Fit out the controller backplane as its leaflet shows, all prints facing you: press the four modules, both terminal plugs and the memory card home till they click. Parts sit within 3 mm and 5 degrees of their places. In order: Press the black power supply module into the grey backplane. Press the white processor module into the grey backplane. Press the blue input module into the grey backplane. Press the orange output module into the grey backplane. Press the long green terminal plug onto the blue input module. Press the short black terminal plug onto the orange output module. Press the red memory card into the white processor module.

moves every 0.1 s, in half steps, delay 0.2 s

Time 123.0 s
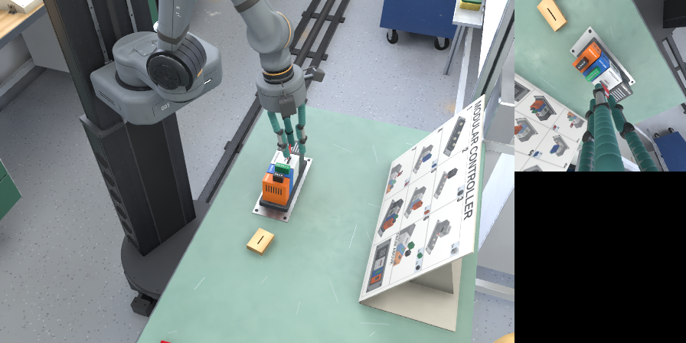C547 R517701450517598494408518535028e468583467

R503510495
R500508498
R498506500
R500508500
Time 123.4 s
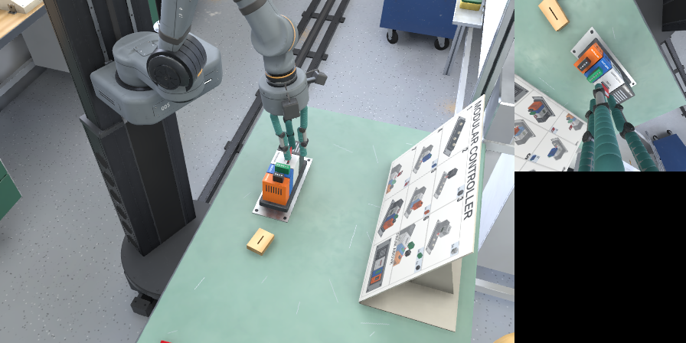C547 R518702449515599494407516533028e471584466

R500510500
R500512500
R500512500
R502512500
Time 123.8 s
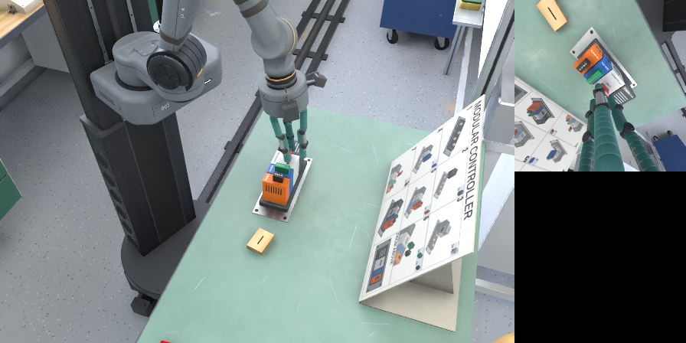C547 R518704450515599494407517533028e472584465

R502512500
R502512500
R502514500500500498500
R502516500
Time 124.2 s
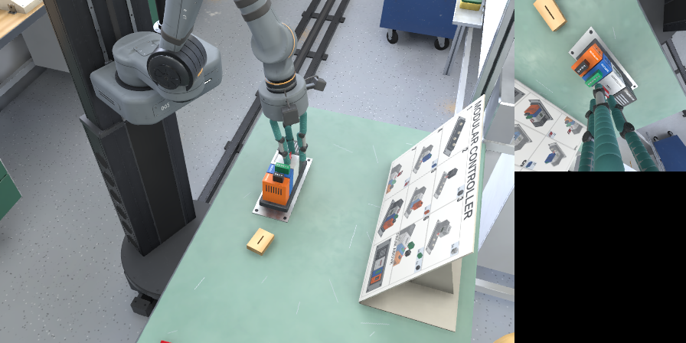C547 R517706450515599494407516533028e474585465

hold
hold
R502504500e497502493
R502498500e491502494
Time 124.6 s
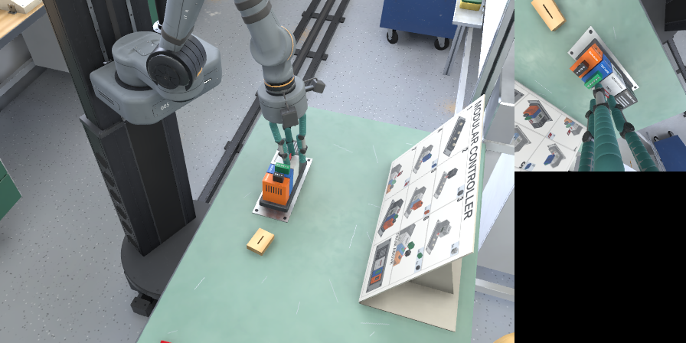C547 R517708450516599494407517533028e476585464

hold
R502498500
R502498500500500500500
hold
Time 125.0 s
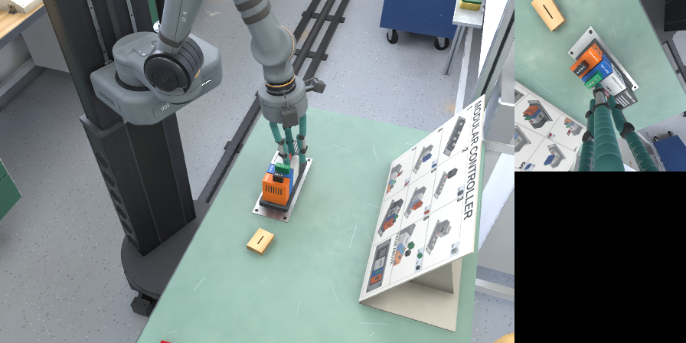C547 R517708450516599494407517533028e475586463

hold
hold
hold
hold
hold
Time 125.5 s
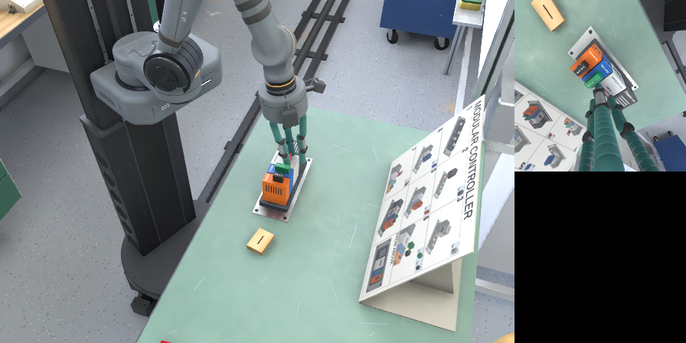C547 R517708450515599494407516533028e475586463

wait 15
R502498500500500500510
R502498500500500500507
hold
hold
hold
hold
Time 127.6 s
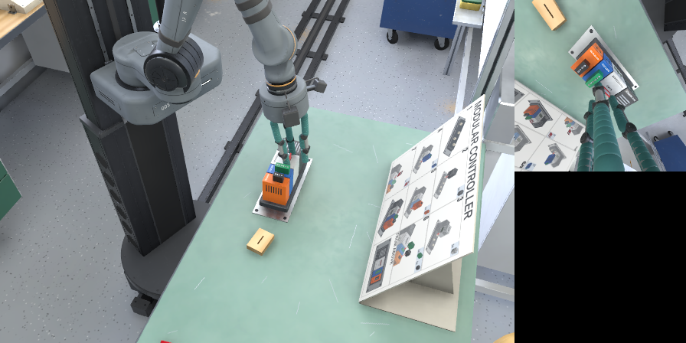C547 R518707449515599494407517533035e475586463

R498498500
R498490500
R496476501500500498540
R493454497496500491540e432486507
R486436492494500481540e397484503
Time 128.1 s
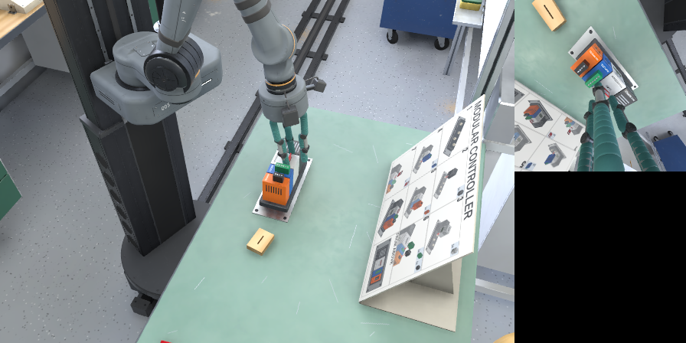C547 R518706450515599494407516533035e474585464

R483432485495500472540e380486500
R484438481494500469540e376494490
R489448484495500471532e388500480
R490458488495498474500e413500482
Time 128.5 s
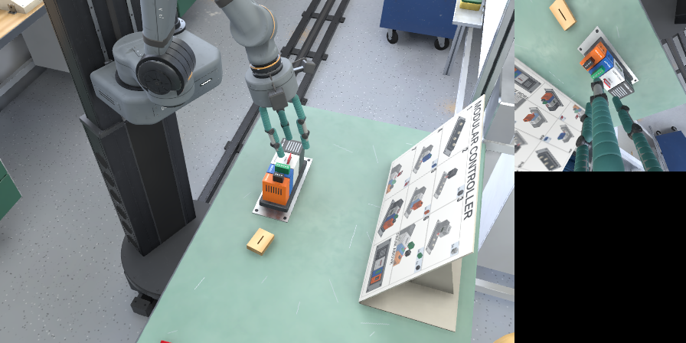C547 R515694448529595490410530532057e453582465

R493470493497498482500e445498488
Re479500494
hold
hold
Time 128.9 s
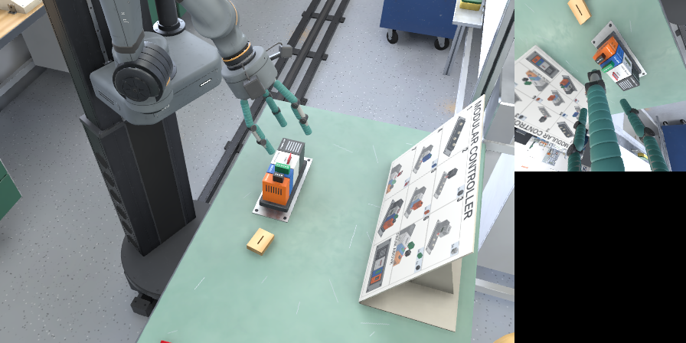C547 R512684445546588486418548530089e434582462

hold
hold
hold
hold
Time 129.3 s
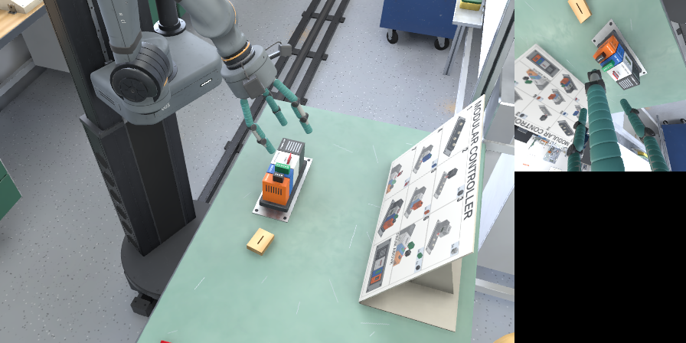C547 R513684445546587486418548530089e433582462

hold
hold
hold
hold
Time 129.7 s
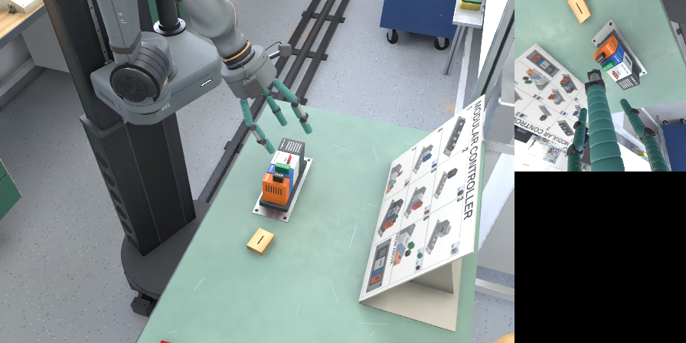C547 R513684445546587486418548530089e433582462

hold
hold
hold
hold
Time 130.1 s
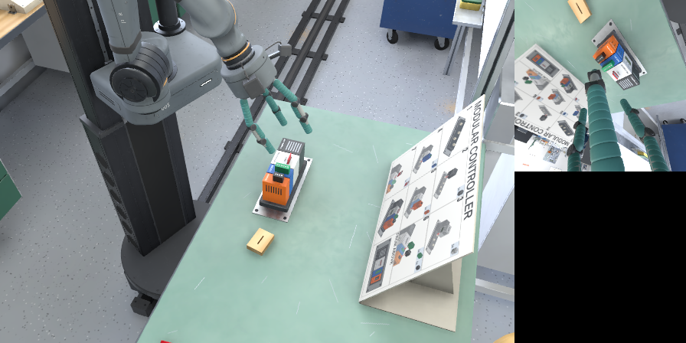C547 R513684445546587486418548530089e433582462

hold
hold
hold
hold
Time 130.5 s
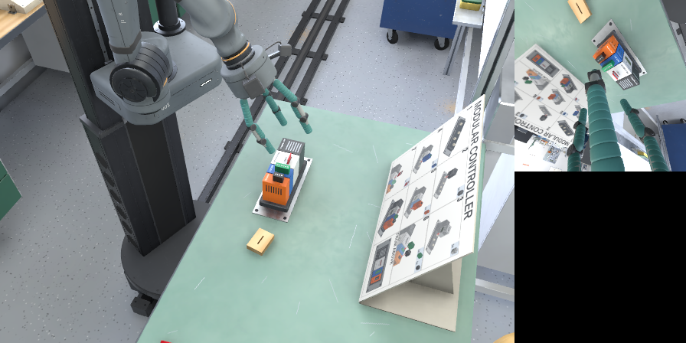C547 R513684445546587486418548530089e433582462

done
